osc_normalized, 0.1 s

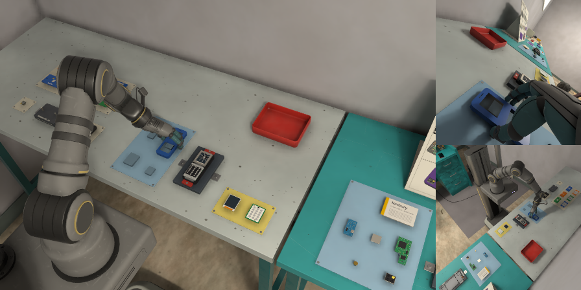R 486 77 17, 21 -3 -98, -1 -100 2, 51, tips 12 9 105, 18 72 106, 4 73 105. Base. Camera -122 -498 962, 53 36 -77, 49 -87 -7

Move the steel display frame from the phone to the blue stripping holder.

[0.000, 0.000, 0.000, 0.000, 0.000, 0.000, -0.52, 0.000, 0.000, 0.000, 0.000, -0.011, 0.000, 0.000, 0.000, 0.000, 0.000, 0.000, 0.000]
